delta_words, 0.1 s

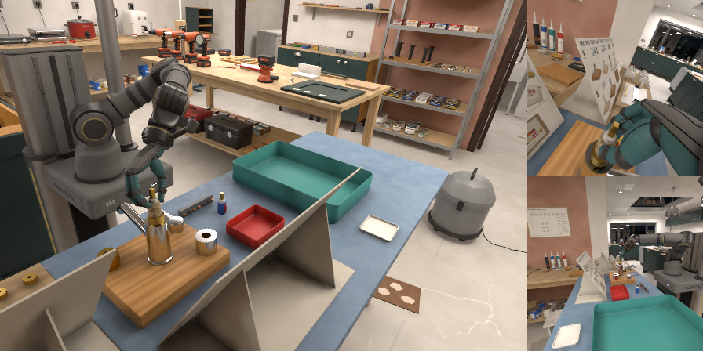R -199 372 563, 30 90 -32, -73 0 -69, 18, tips 13 24 104, 21 55 105, 5 54 104. Base. Camera 560, 3 47 88, 100 -6 0

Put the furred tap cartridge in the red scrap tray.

R right 7 up 22 away 5 tipaway 0 close 15t502515495i498490497m500492497 B500500500
